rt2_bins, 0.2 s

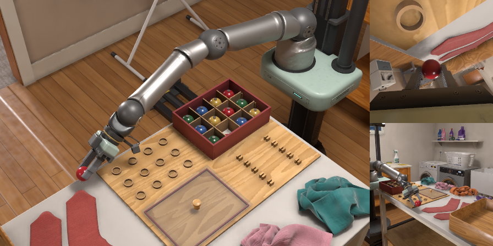R 952 -33 58, 82 0 -57, 25 90 35, 43. Base. Camera 1362 920 1275, -45 -53 -72, -76 65 -1

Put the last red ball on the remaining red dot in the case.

0 119 133 131 155 142 126 178 128 128 128
